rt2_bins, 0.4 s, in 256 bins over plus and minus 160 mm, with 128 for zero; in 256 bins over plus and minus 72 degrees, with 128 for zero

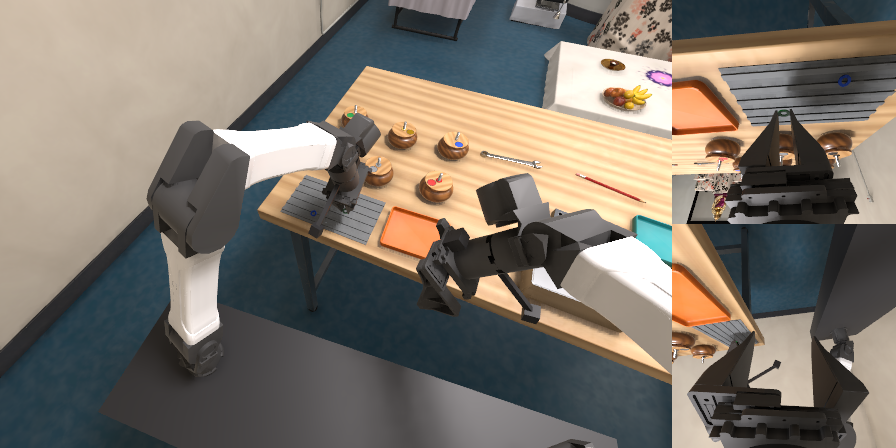R 276 -71 981, -2 64 -77, -96 20 19, 75. L 455 141 899, 39 -6 -92, 10 99 -2, 15. Camera 22 22 1495, 54 18 -83, 31 -95 0

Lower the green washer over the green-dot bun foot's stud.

0 128 128 128 128 128 128 0 202 165 148 125 118 129 205
